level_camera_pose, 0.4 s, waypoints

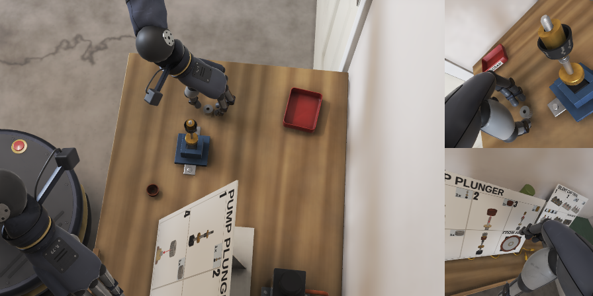R -192 1049 246, 0 100 0, 77 0 -64, 96, tips 15 -12 123, 21 106 124, 4 106 125, -13 107 122, -28 104 102. L -18 1334 678, 0 100 1, -98 0 20, 29, tips 15 -25 124, 24 -69 125, 6 -68 125, -10 -41 63, -22 -40 57. Base. Camera 1360, 1 92 40, 100 -1 0
R452762311500600500577500436096t500500500i500500500m500500500r500500500l500500500 L495834419500600501402500520029t500500500i500500500m500500500r500500500l500500500 B500500500

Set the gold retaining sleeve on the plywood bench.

L493814414500600501402500521022t500493499i499504500m500503500r500501502l501501502 B500500499
